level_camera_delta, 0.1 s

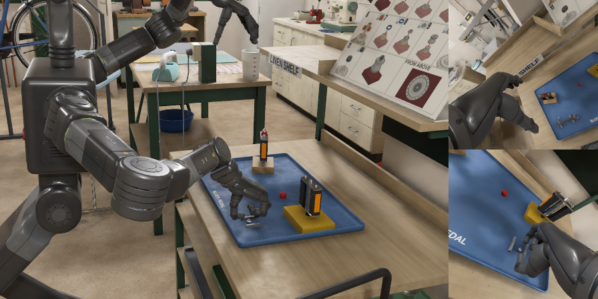R 71 619 1108, 0 100 0, 97 0 26, 14, tips 18 27 107, 18 67 108, 6 44 74, -10 40 66, -22 39 60. L 35 213 1437, 0 100 0, -96 0 -27, 96, tips 15 12 123, 21 -106 124, 4 -106 125, -13 -107 122, -28 -104 102. Base. Camera 638, 0 36 93, 100 -1 0

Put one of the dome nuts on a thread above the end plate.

R500512500500504500496t500502499i500498499m500500499r500500499l501500499 L500500500500500500500 B500500500
